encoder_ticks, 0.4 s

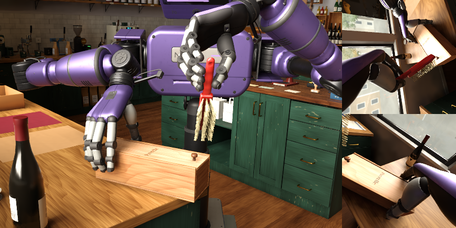R joints 83 49 -75 127 -131 94 -82, 713 -253 77, 7 18 -98, 93 -37 0, 161, tips 26 -10 218, 37 178 220, 7 176 219, -22 176 213, -47 175 183. L joints 90 21 -53 93 69 -74 -44, 880 11 365, 72 -1 -69, 7 100 6, 15, tips 29 -61 217, 37 -104 220, 7 -101 219, -21 -98 212, -48 -101 191. Torso joints 417. Camera 1813 -31 515, -97 -6 -25, -6 100 2
2989,2609,1195,3495,559,3113,1113,161,26,-10,218,37,178,220,7,176,219,-22,176,213,-47,175,183,3068,2284,1444,3112,2832,1203,1543,15,29,-61,217,37,-104,220,7,-101,219,-21,-98,212,-48,-101,191,417

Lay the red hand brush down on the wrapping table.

3036,2622,1236,3497,631,3143,1086,168,26,-19,216,37,182,218,7,183,219,-22,184,212,-48,181,179,3117,2177,1444,2987,2826,1153,1707,1,29,-89,207,36,-86,214,7,-93,216,-21,-96,212,-48,-101,191,417
